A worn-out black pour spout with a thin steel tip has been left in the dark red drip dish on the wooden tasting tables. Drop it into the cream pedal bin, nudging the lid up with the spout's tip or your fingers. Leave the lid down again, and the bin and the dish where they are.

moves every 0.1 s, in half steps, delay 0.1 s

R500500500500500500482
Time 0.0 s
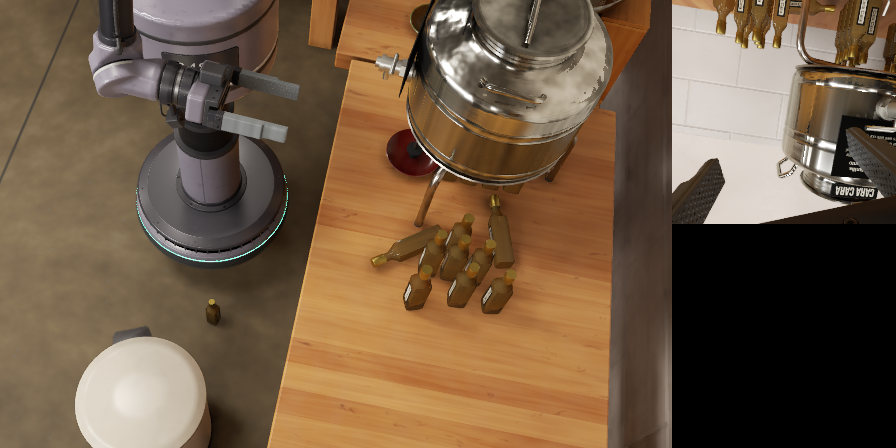C562 R507765436598507481515537592110e447687480

R501502502499498503500
R502508503496494509464
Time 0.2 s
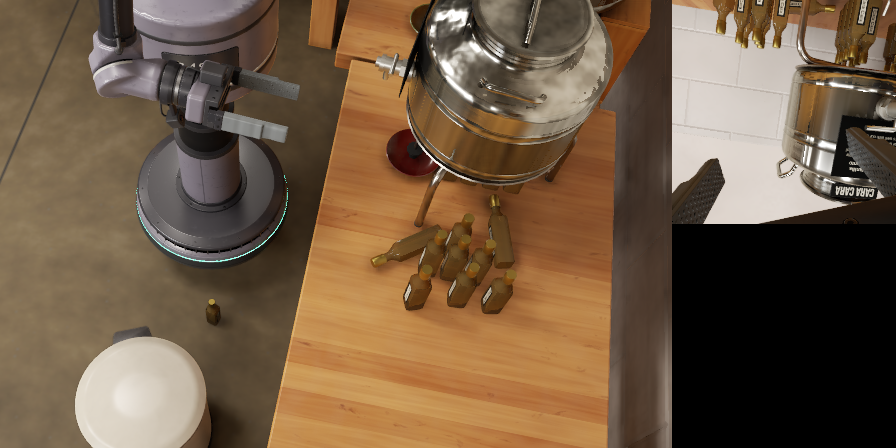C562 R507765436598507482514537592110e447687480

R505516504492488517500
R508524505488482529477
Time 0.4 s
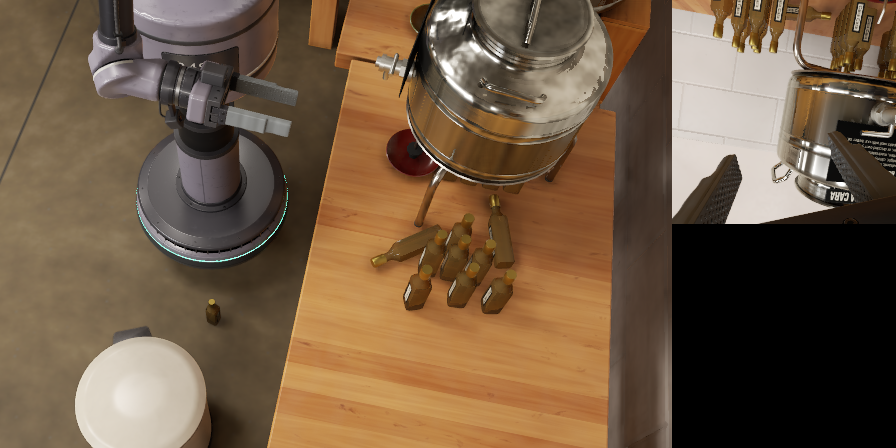C562 R507766437598510484512539591079e447686481

R508534505482478540500
R508540505480476546482
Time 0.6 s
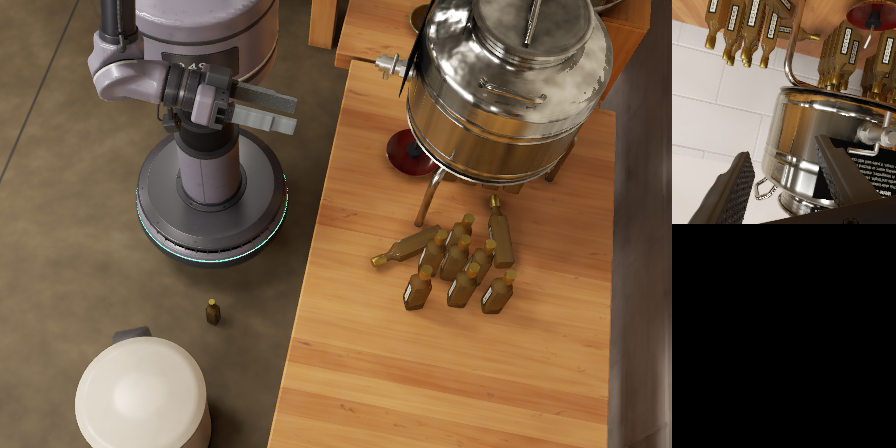C562 R508769437597523491497545589056e448685482

R506544506477474550500
R505546504476474551500
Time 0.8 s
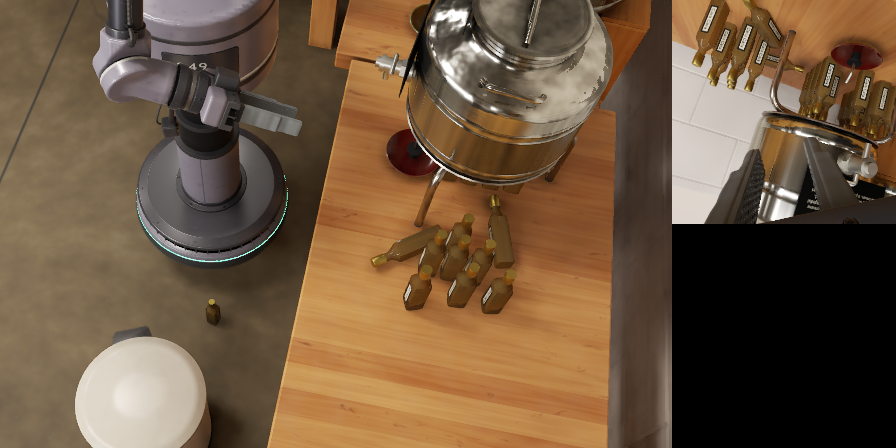C562 R509773438594535496485549586037e451683484

R504548502474476549500
R502548503474476549500
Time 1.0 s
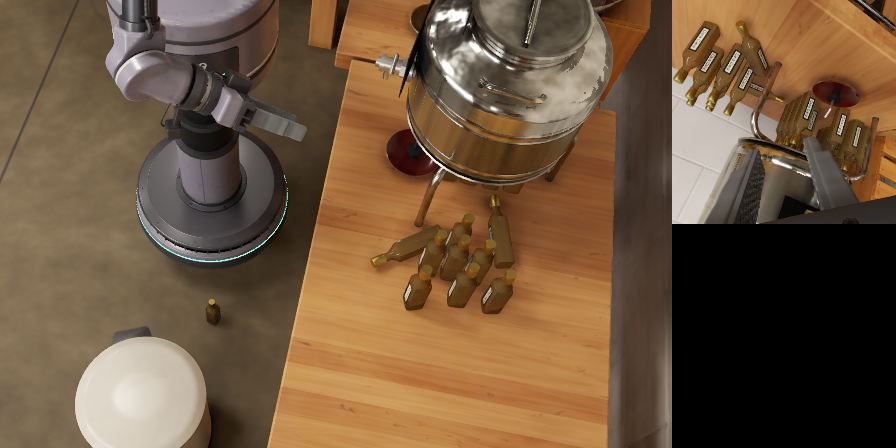C562 R510779438583556502462552577037e455680487

R501548502472476549500
R502548499469476548500
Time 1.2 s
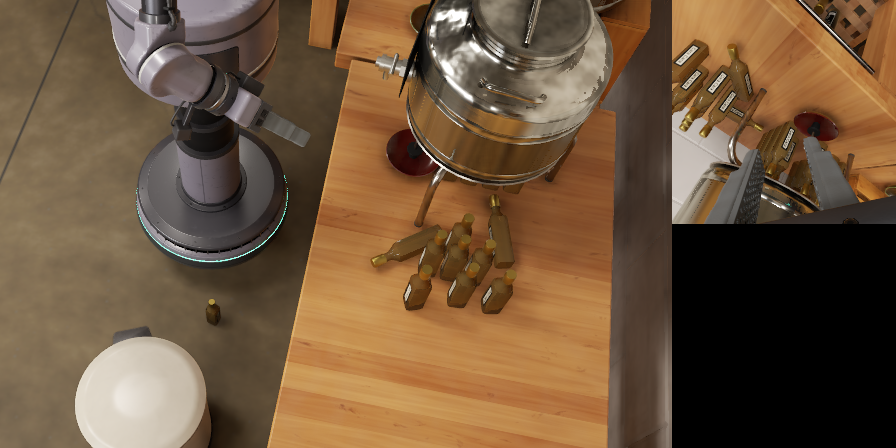C562 R510785439571571503446551567037e459679490

R502548499468476546500
R503550501469474544500
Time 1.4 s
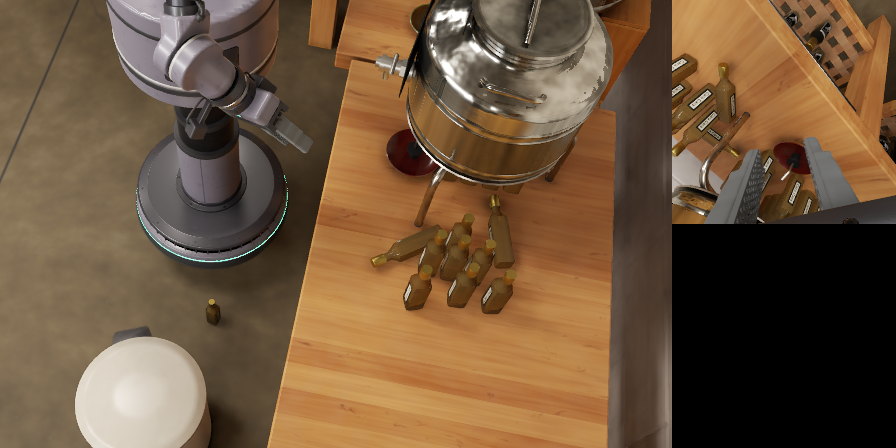C562 R510790438557582500431547555037e463677493

R504550500466472540500
R506548498463470538500
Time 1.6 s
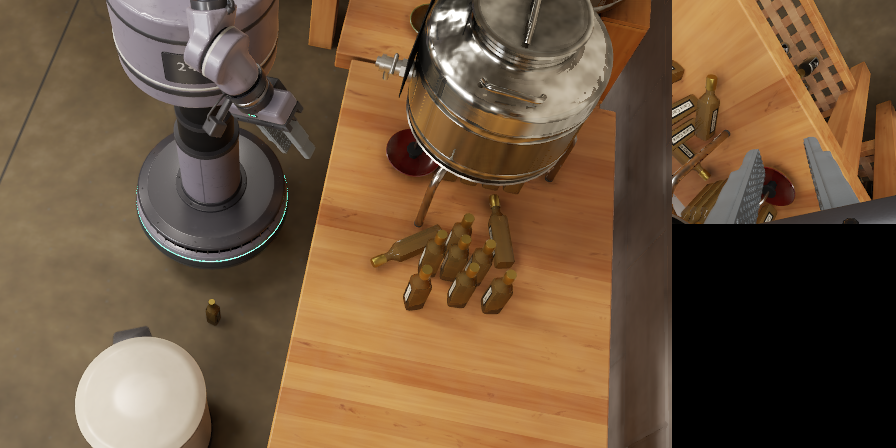C562 R511796438543590495419541542037e467677495

R507546500462466534500
R511546502463464531500
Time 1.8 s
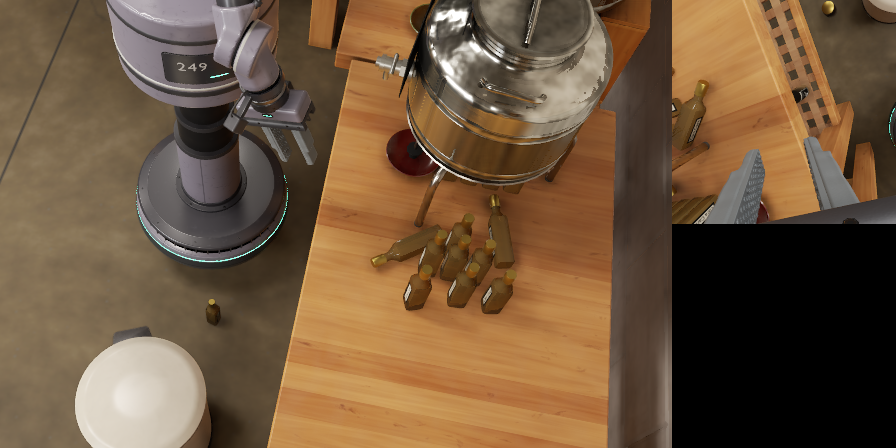C562 R511800438534593489412536530037e471677496

R515546505461462527500
R519544507460460523500
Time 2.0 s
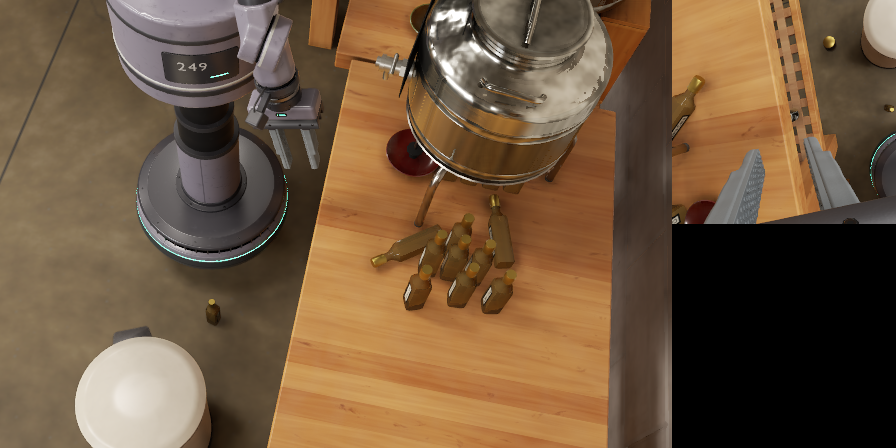C562 R513806438524594477404526508037e476677496

R521542510462458519500
R527538513465454513500
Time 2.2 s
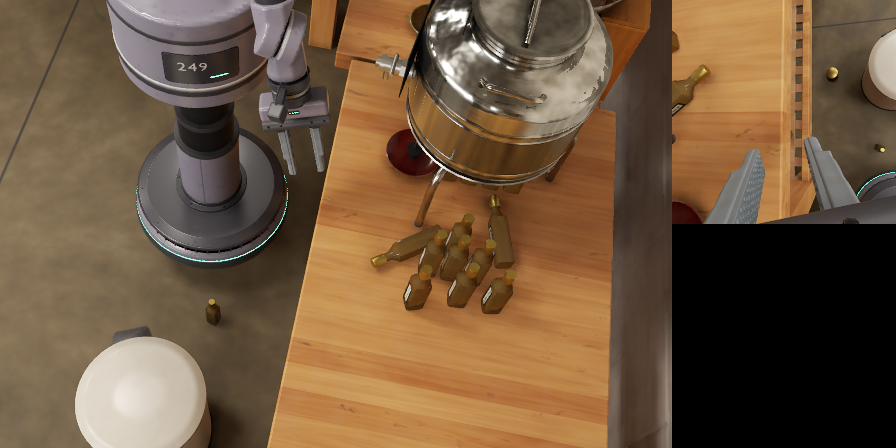C562 R515810439521593469402520494037e480678496

R535536518465452505500
R539534525468450502500
